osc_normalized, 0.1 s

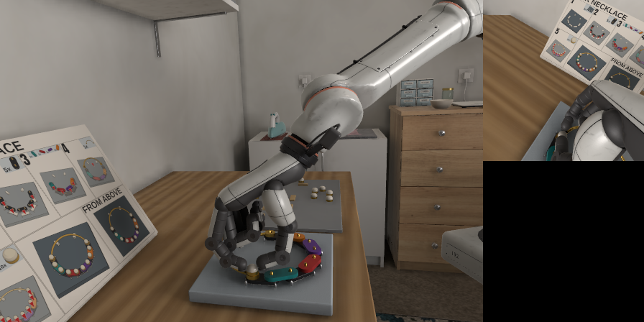R 722 123 41, 7 20 -98, 95 -30 0, 4, tips 25 48 154, 26 82 157, 9 64 89, -15 61 79, -32 60 72. Base. Camera 812 626 334, -17 -96 -22, -98 18 -6

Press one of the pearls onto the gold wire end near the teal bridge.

[-0.013, -0.028, 0.048, 0.000, 0.000, 0.000, 0.87, 0.000, 0.000, 0.000, -0.003, 0.012, 0.000, 0.000, -0.010, 0.031, 0.001, -0.007, 0.017, -0.002, -0.006, 0.012, 0.000, 0.000, 0.000]
